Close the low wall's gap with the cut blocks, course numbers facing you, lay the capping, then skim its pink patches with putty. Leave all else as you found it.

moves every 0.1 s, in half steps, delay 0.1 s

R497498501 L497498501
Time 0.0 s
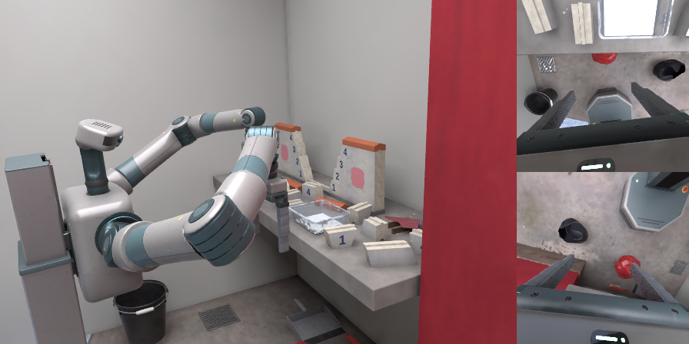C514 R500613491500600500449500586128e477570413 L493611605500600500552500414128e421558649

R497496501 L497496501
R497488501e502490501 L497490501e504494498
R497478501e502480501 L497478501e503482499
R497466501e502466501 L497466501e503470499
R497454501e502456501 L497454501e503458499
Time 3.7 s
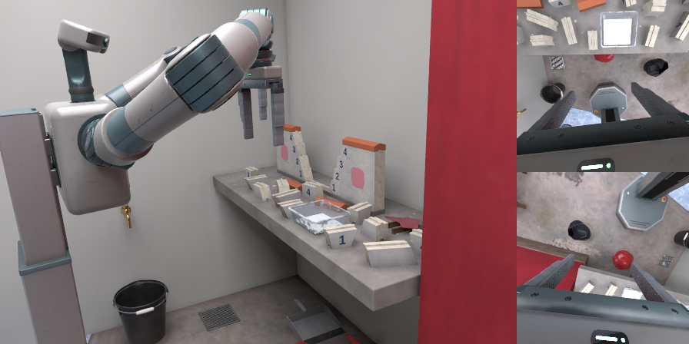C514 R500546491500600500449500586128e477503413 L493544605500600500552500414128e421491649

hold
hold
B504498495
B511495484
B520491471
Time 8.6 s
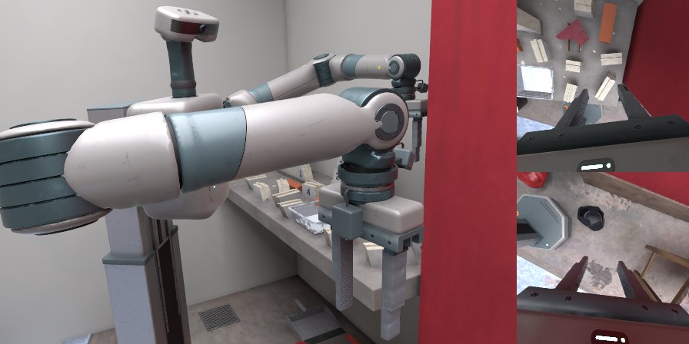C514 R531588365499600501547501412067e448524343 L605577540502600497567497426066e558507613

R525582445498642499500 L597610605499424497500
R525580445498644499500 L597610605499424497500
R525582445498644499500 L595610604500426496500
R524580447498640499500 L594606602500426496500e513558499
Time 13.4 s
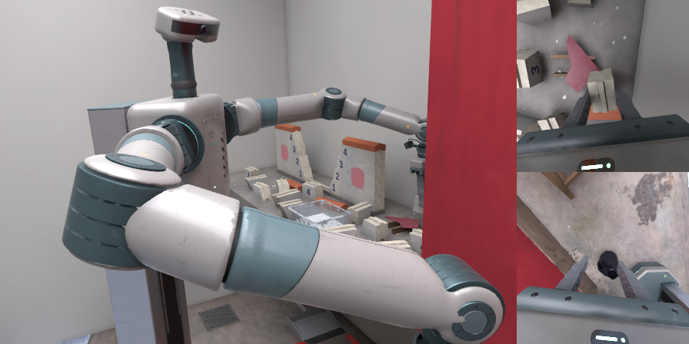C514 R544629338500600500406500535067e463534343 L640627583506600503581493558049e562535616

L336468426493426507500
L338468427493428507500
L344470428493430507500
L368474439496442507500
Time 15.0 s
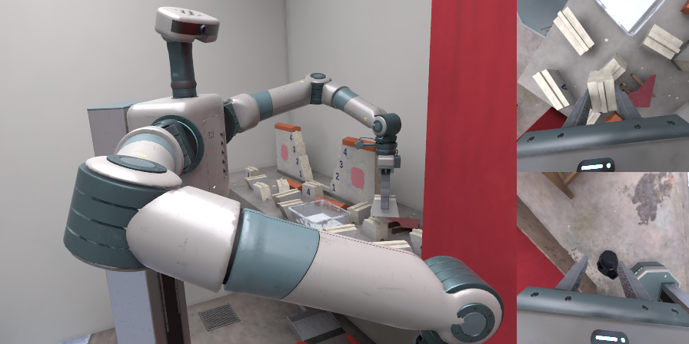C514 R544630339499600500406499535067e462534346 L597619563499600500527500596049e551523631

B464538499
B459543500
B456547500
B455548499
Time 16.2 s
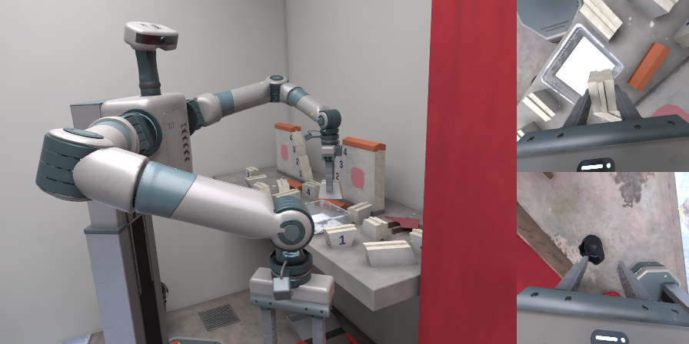C514 R507628393500600499407500536067e427534399 L562619618500600499528501596049e517524684

B494516500
B489530500
B484543500
B480553500
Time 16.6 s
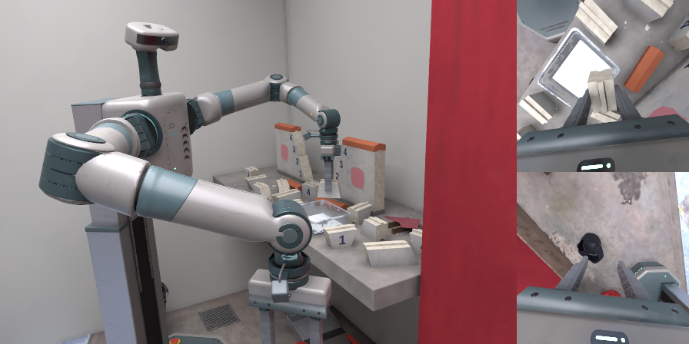C514 R506631398499600501407499536067e425534406 L561619622499600501528499596049e516523691

L496498510 B478559500
B478559500
B479555500
B482548500
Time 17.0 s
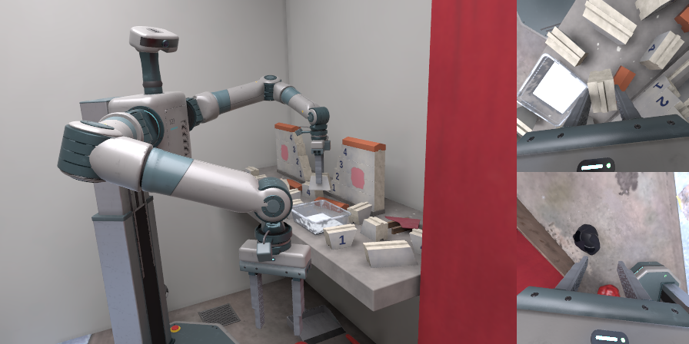C514 R501628425500600499407500536067e421534430 L556619649500600499528501596049e511524716

B486537500
B491524500
B496510500
hold
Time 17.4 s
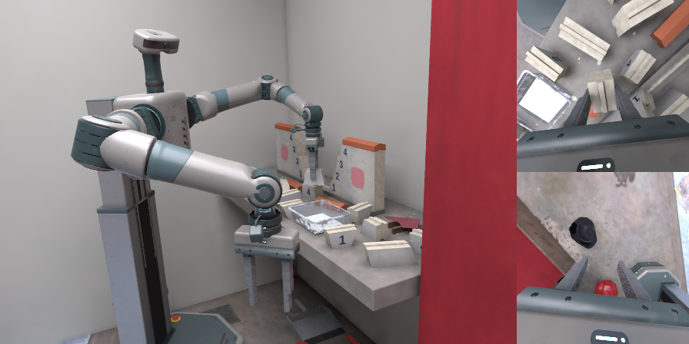C514 R498628442500600499407500536067e418534448 L553619666500600499528501596049e508524732

hold
hold
hold
hold
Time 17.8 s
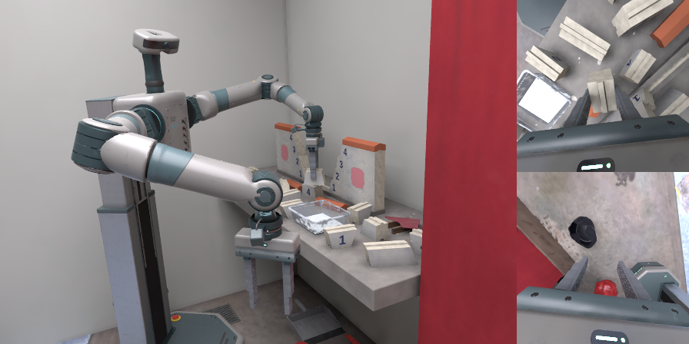C514 R499630441499600500407500536067e418534448 L554619665499600500528500596049e509523732

hold
hold
hold
hold
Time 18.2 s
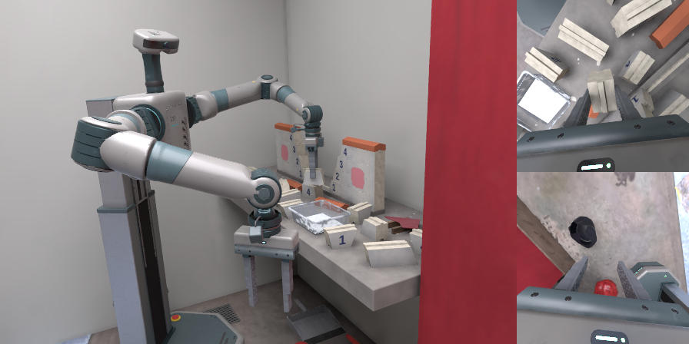C514 R498629442500600500407500536067e417534448 L553619666500600500528501596049e508523733

hold
hold
L502498520500480500500
L508498540500456500500
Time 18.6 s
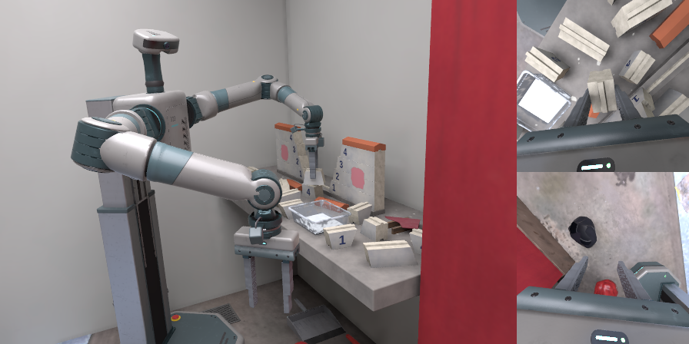C514 R498629442500600500407500536067e417534448 L553619666500600500528500596049e508523733

L516498572500420500500
L523496599500390500500
L528496617500370500500e457502553
L529496627500362500500e455500552
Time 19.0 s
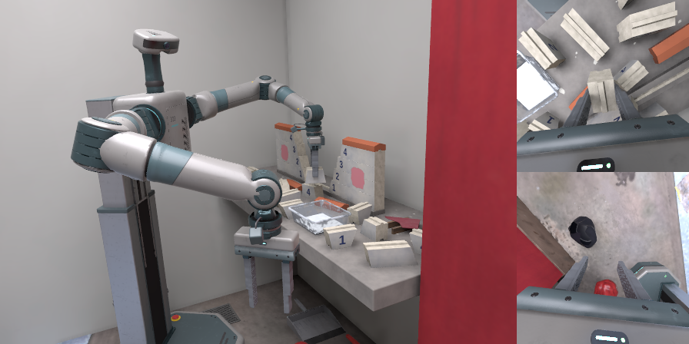C514 R498629441500600500407500536067e417534448 L555619674500600500496500600049e505524738

L529496627501358498500
L529496627503356499500
L529498627502356501500
L531496628502356501500e468524536
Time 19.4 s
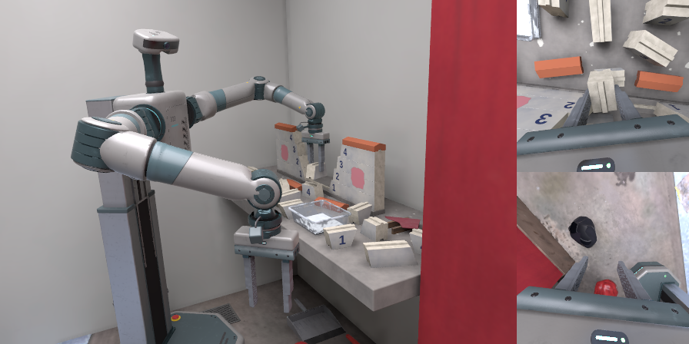C514 R498629442500600500407500536067e417534448 L560619693500600499430501571049e498525746

L531496628500356500500
L529496624502360501500
L524498609503378499500
L519496587503402499500
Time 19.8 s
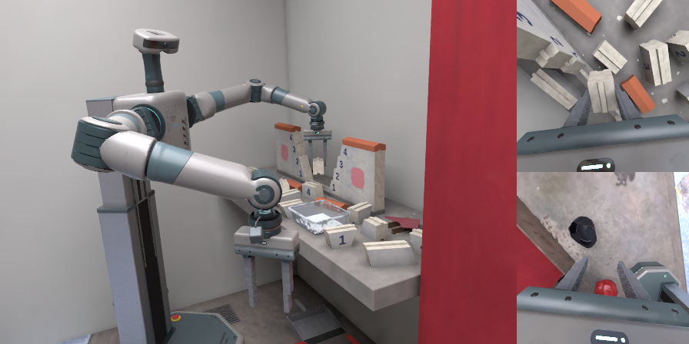C514 R498629442500600500407500536067e418534448 L565618712500600499400500503049e492528752

L511496554501438498500
L505496529501466498500
L500498512500486500500
hold
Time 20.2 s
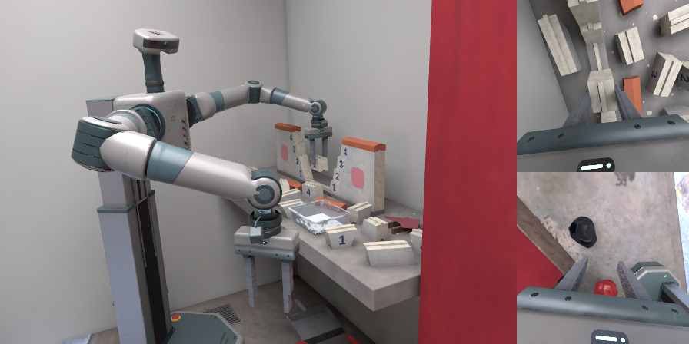C514 R498629442500600500407500536067e418534448 L567618723500600500408500462049e490529754

hold
hold
L499512497
L501532494
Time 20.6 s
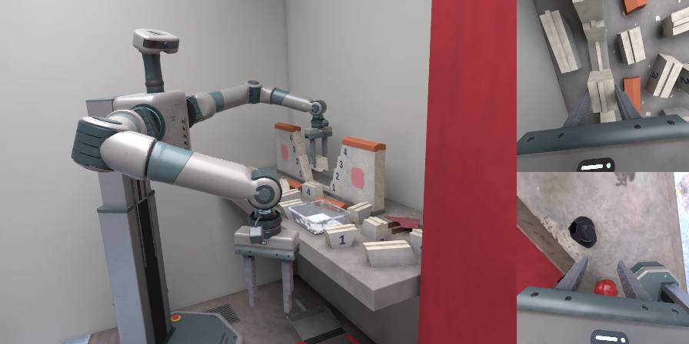C514 R498629442500600500407500536067e418534448 L567618723500600500408500460049e490529754

L501560494
L501580498
L500586500e523526482
L497578501e522528483
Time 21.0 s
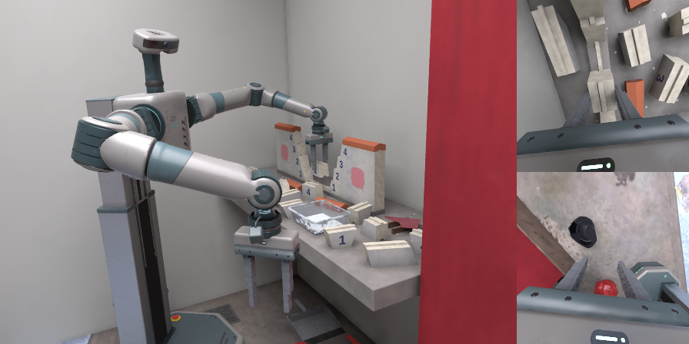C514 R498629442500600500407500536067e418534448 L568627722499600500408499460049e492532752

L497560501e520518484
L497544501e515518488
L498524499e510514492
L498512499500500500515e507506493
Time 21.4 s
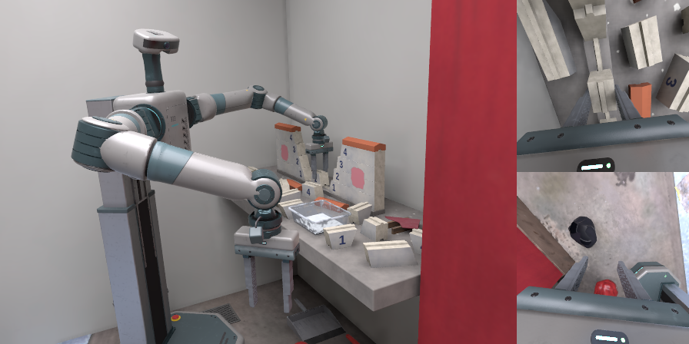C514 R498629442500600500407500536067e418534448 L568637722500600500408500460049e494535750

Le506504494
hold
hold
hold
